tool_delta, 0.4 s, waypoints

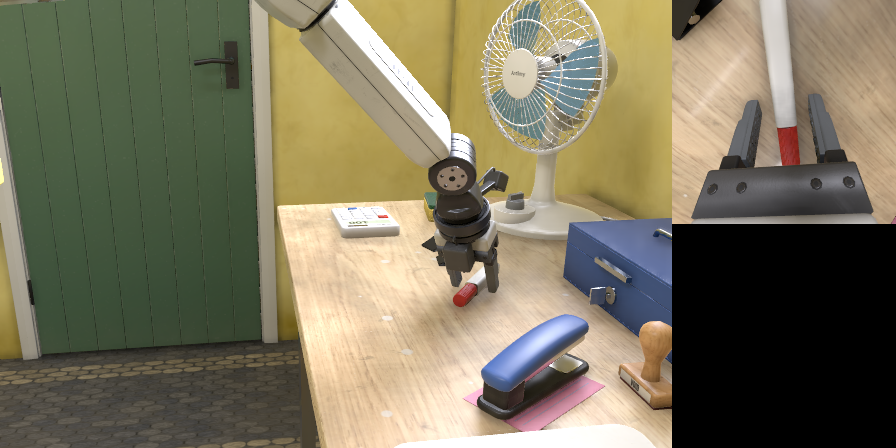R 185 333 799, 26 90 34, 85 -6 -52, 40. Camera 352, 0 30 95, 100 0 0

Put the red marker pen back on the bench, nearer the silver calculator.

R504497489500499502467
